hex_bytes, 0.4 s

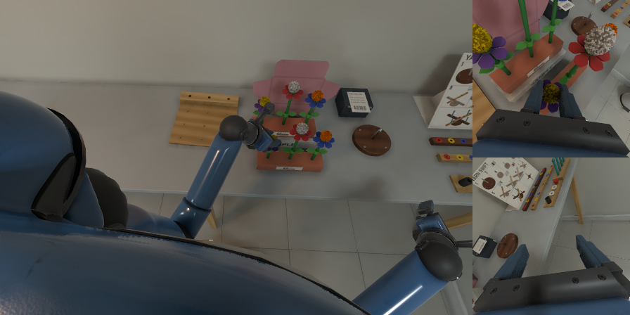R 562 642 157, 65 57 50, 39 30 -87, 94. L 123 634 432, 58 73 37, 54 1 -84, 33. Base. Camera 1604, 0 87 49, 100 0 0

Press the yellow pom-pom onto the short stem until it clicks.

80080080080080080000075B8038AB7F28007F2FF1800800800
